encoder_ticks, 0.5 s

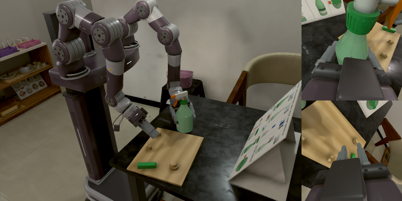R joints -4 27 73 92 -2 -62 -59, 428 -158 866, 75 8 -65, 61 -47 64, 32. L joints 6 56 69 59 -52 -71 -5, 455 64 815, 63 -68 -37, -74 -67 -3, 81. Torso joints 781. Base. Camera 909 -806 1488, -52 70 -49, 83 55 -10
2005,2352,2882,3097,2026,1347,1380,32,2116,2690,2836,2716,1456,1244,1986,81,781,0,0,2048

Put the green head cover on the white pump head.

2110,2436,2638,3042,2015,1972,1569,32,2117,2688,2836,2717,1456,1243,1986,71,782,0,0,2048
